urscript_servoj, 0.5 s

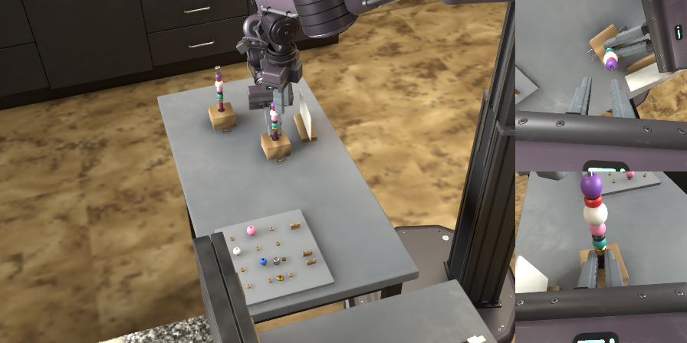R joints 40 15 -66 29 -60 33 -13, 457 -31 58, -9 86 -49, 99 10 0, 9. L joints 75 10 -106 81 -69 -11 137, 436 0 162, 0 0 -100, -40 -92 0, 25. Torso joints 931. Base. Camera 450 1227 1067, 3 -74 -67, -100 0 -5
servoj([0.6998, 0.2595, -1.1529, 0.5112, -1.0513, 0.5835, -0.2332]) # right
rq_move(235) # right
servoj([1.3160, 0.1747, -1.8577, 1.4123, -1.2007, -0.2000, 2.3929]) # left
rq_move(197) # left
set_torso([0.931])
set_base([0.000, 0.000, 0.0000])

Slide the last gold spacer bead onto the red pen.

servoj([0.7019, 0.2582, -1.1562, 0.5063, -1.0529, 0.5838, -0.2333]) # right
rq_move(255) # right
servoj([1.3228, 0.4975, -1.9269, 1.5830, -1.0910, -0.2273, 2.2689]) # left
set_base([0.000, 0.000, -0.0002])
